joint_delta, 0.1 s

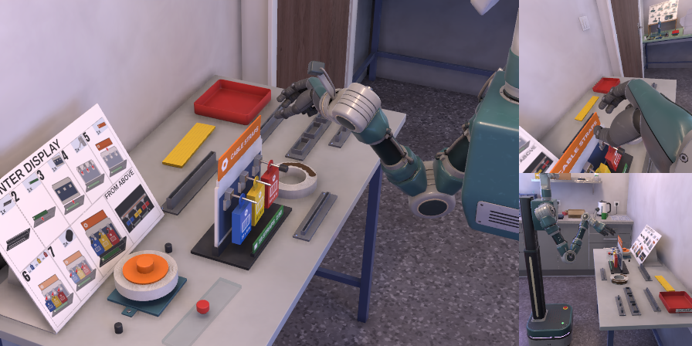R joints 25 11 -29 132 -40 -107 98, 529 -162 1086, 81 4 -58, 17 -97 16, 30, tips 15 25 125, 24 69 126, 6 70 126, -10 41 66, -22 39 59. Torso joints 722. Base. Camera -26 1206 1893, 34 -76 -55, -91 -41 0

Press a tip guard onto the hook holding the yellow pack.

R500501501501500499498501t500500500m500500500r500500500l500500499 B516548499
